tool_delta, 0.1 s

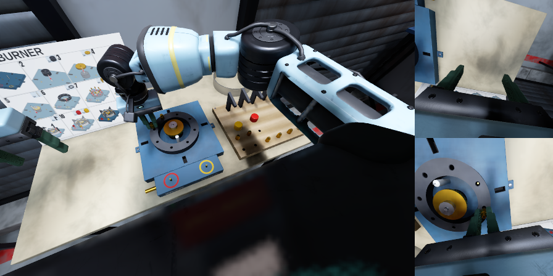R -197 387 300, 0 100 0, -93 -1 -37, 13. L -414 310 148, 0 100 0, -93 0 -37, 87. Base. Head -22 58. Camera 447, 0 85 53, 100 0 0

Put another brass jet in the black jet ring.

R500500503500500500487 L500500500 B500500500 E500500
